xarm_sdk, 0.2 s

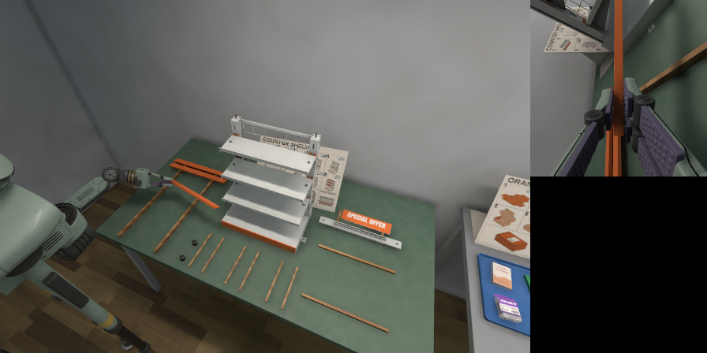R 675 11 880, 50 -80 -32, -53 1 -85, 10. Base. Camera 58 -803 1796, 64 31 -70, 42 -91 -2
arm.set_servo_cartesian([674.7, 11.4, 880.5, -110.7, -25.0, -138.9])
arm.set_gripper_position(69)
base.move(0.0, 0.0, 0.0)

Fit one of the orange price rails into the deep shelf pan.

arm.set_servo_cartesian([643.7, -41.6, 902.0, -115.1, -30.2, -141.5])
arm.set_gripper_position(0)
base.move(0.0, -0.1, 0.0)
